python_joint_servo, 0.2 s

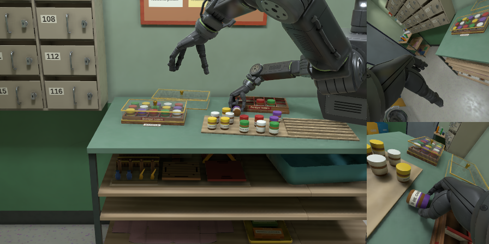R joints 56 49 -58 35 117 -63 -49, 582 -433 25, -14 33 -93, 93 38 0, 22, tips 12 15 104, 12 61 105, 5 37 59, -8 35 52, -18 33 47. L joints -14 129 30 125 95 -55 59, 462 236 349, 0 0 -100, -100 0 0, 81, tips 13 10 103, 18 -89 104, 3 -90 105, -11 -90 102, -24 -88 86. Torso joints 739. Base. Camera -62 1192 581, 47 -82 -34, -87 -50 1
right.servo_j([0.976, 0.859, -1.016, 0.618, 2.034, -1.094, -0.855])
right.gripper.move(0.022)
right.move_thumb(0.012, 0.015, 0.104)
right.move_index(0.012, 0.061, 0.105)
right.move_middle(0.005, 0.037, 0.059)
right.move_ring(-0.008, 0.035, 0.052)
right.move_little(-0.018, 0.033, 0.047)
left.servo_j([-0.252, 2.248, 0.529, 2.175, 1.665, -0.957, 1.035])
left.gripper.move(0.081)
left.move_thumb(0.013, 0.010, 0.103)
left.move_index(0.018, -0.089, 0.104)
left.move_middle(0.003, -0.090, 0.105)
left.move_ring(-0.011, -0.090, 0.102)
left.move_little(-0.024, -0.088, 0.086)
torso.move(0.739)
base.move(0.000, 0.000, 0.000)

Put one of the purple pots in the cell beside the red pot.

right.servo_j([0.979, 0.899, -1.017, 0.693, 2.025, -1.091, -0.803])
right.gripper.move(0.007)
right.move_thumb(0.013, 0.019, 0.104)
right.move_index(0.013, 0.057, 0.105)
right.move_middle(0.005, 0.036, 0.059)
right.move_little(-0.017, 0.033, 0.048)
